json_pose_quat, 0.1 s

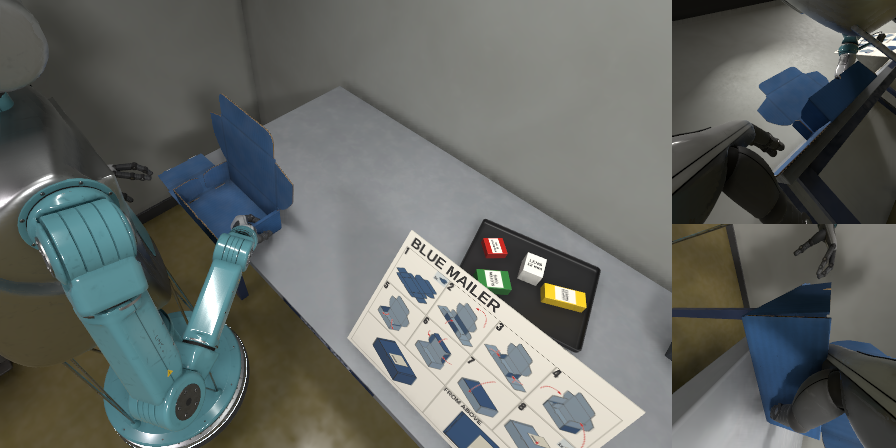R 386 -108 805, 71 -1 -70, 2 100 1, 6, tips 12 38 124, 21 59 124, 4 59 125. L 217 287 778, 63 -35 -69, -59 35 -72, 96, tips 15 12 123, 21 -104 125, 4 -106 125. Base. Camera 98 -679 1622, 42 45 -79, 74 -68 1
{"right": {"position": [0.386, -0.108, 0.805], "rotation": [0.384, 0.013, 0.923, -0.001], "gripper": 0.006, "thumb": [0.012, 0.038, 0.124], "index": [0.021, 0.059, 0.124], "middle": [0.004, 0.059, 0.125]}, "left": {"position": [0.217, 0.287, 0.778], "rotation": [0.201, -0.458, 0.798, -0.337], "gripper": 0.096, "thumb": [0.015, 0.012, 0.123], "index": [0.021, -0.104, 0.125], "middle": [0.004, -0.106, 0.125]}, "base": [0.000, 0.000, 0.000]}

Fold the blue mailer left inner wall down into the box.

{"right": {"position": [0.386, -0.110, 0.792], "rotation": [0.398, 0.006, 0.917, -0.004], "gripper": 0.000, "thumb": [0.016, 0.048, 0.120], "index": [0.021, 0.058, 0.124], "middle": [0.005, 0.056, 0.124]}, "left": {"position": [0.210, 0.286, 0.751], "rotation": [0.244, -0.496, 0.750, -0.365], "thumb": [0.015, 0.011, 0.123], "index": [0.021, -0.105, 0.124], "middle": [0.004, -0.107, 0.125]}}
